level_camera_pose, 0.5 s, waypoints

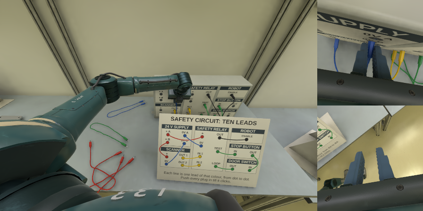R 510 222 7, 19 91 38, 90 -1 -43, 22. L 104 411 533, 0 87 49, 100 1 -2, 10. Base. Head 26 40. Camera 583, 0 64 77, 100 0 0
R627555252519591538590499457022 L526603383500587549600501498010 B500500500 E500500

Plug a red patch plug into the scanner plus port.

R628556252519591538590499457022 L526603384501586551600500498022
